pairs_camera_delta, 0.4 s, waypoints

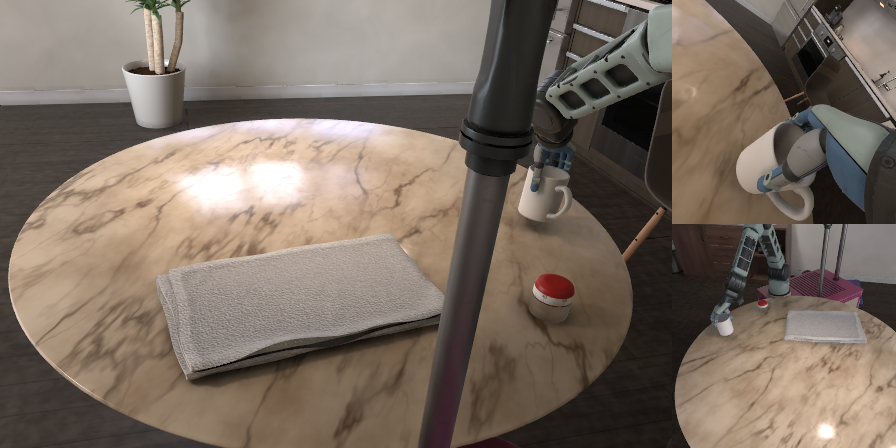R 411 -90 1190, -5 87 49, 54 -39 75, 74, tips 13 0 106, 18 88 104, 3 85 106, -11 83 102, -24 82 89. Camera 1337, 5 -86 -50

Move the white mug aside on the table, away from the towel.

position x=+36 y=-43 z=+78 rotation rx=+0.6 ry=-9.1 rz=-4.9 grip=-15 thumb thumb_x=+0 thumb_y=+33 thumb_z=-1 index index_x=-1 index_y=-26 index_z=+4 middle middle_x=+1 middle_y=-12 middle_z=+0 ring ring_x=+0 ring_y=-3 ring_z=+1 little little_x=+0 little_y=+0 little_z=+0
